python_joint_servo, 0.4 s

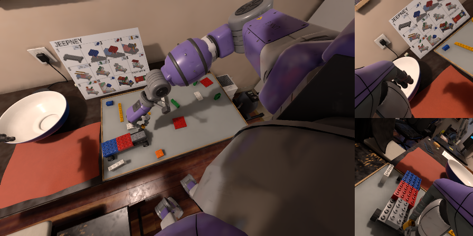R joints 101 51 -112 117 67 -29 3, 396 -75 106, 0 1 -100, 35 94 1, 3, tips 15 33 124, 16 59 126, 6 45 62, -10 43 56. L joints 99 74 -84 102 86 -47 -2, 515 309 221, 0 0 -100, -87 50 0, 96, tips 15 12 123, 21 -106 124, 4 -106 125, -13 -107 122. Torso joints 461. Base. Head -41 61. Camera 123 -43 579, 37 -32 -87, -66 -75 0
right.servo_j([1.770, 0.891, -1.958, 2.036, 1.163, -0.503, 0.054])
right.gripper.move(0.003)
right.move_thumb(0.015, 0.033, 0.124)
right.move_index(0.016, 0.059, 0.126)
right.move_middle(0.006, 0.045, 0.062)
right.move_ring(-0.010, 0.043, 0.056)
left.servo_j([1.723, 1.288, -1.473, 1.783, 1.497, -0.812, -0.036])
left.gripper.move(0.096)
left.move_thumb(0.015, 0.012, 0.123)
left.move_index(0.021, -0.106, 0.124)
left.move_middle(0.004, -0.106, 0.125)
left.move_ring(-0.013, -0.107, 0.122)
torso.move(0.461)
base.move(0.000, 0.000, 0.000)
head.move(-0.716, 1.065)

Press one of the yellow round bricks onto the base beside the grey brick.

right.servo_j([1.729, 0.800, -1.984, 1.905, 1.255, -0.429, -0.086])
right.gripper.move(0.000)
right.move_thumb(0.017, 0.045, 0.121)
right.move_index(0.018, 0.047, 0.122)
right.move_ring(-0.011, 0.042, 0.056)
left.servo_j([1.722, 1.288, -1.473, 1.782, 1.499, -0.811, -0.038])
